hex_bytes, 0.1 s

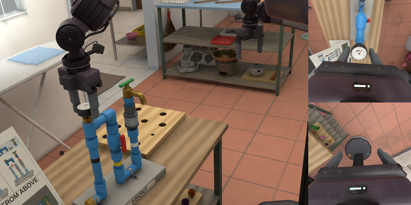R 366 574 1533, 0 100 0, 86 0 51, 110. L -220 451 872, 0 100 0, 79 0 -61, 59. Base. Camera 1588, -4 45 89, 100 8 0

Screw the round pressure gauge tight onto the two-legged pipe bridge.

80080080080080080000080080080080280165475E800800800
